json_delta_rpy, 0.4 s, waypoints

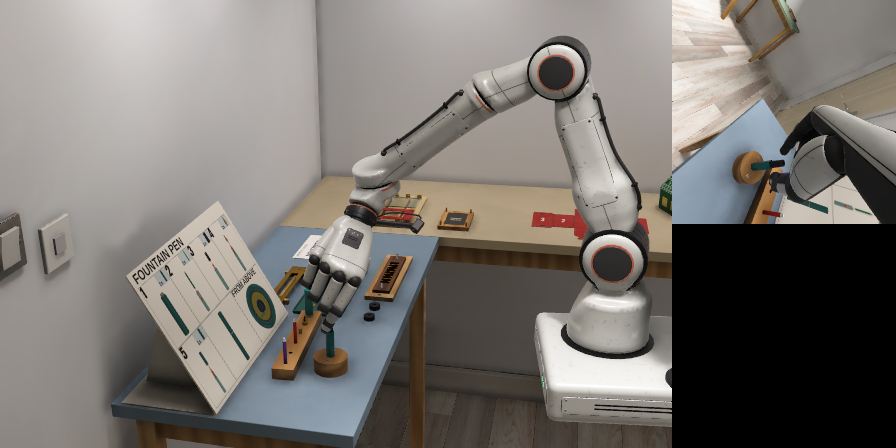R 591 38 115, 38 2 -93, 3 100 3, 21, tips 21 37 176, 22 96 178, 9 62 106, -14 57 94, -30 55 84. Base. Camera 358 1523 863, 13 -93 -35, -99 -13 -3

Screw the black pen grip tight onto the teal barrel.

{"arm": {"position": {"x": -2.9, "y": -2.8, "z": -3.6}, "rotation": {"roll": -1.7, "pitch": -16.9, "yaw": 19.9}, "thumb": {"thumb_x": 0.2, "thumb_y": 0.0, "thumb_z": 0.0}, "index": {"index_x": -0.2, "index_y": 0.3, "index_z": 0.0}, "middle": {"middle_x": -0.4, "middle_y": 0.1, "middle_z": -0.6}, "ring": {"ring_x": -0.1, "ring_y": -0.5, "ring_z": -1.0}, "little": {"little_x": 0.4, "little_y": -0.1, "little_z": 0.1}}, "base": {"forward": 0.0, "left": -0.1, "turn_left": 0.0}}
